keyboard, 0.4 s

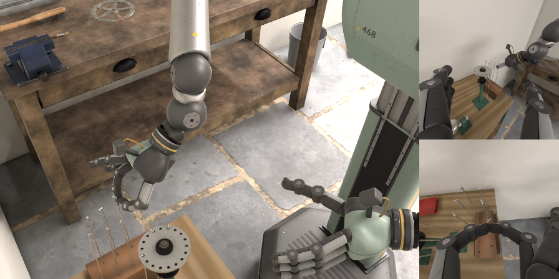R -180 712 511, -60 68 -41, -55 1 83, 0, tips 0 -9 130, 23 102 129, 0 5 132, -23 102 129. L 126 568 370, -96 20 20, 19 -3 98, 126, tips 0 76 145, 23 -74 147, 0 -74 147, -23 -74 147. Base. Camera 1761, 0 72 70, 100 -1 0

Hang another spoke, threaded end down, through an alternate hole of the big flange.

R> r35 thumb 0 5 -4 index 0 -6 5 middle 0 -8 -6 ring 0 -9 8
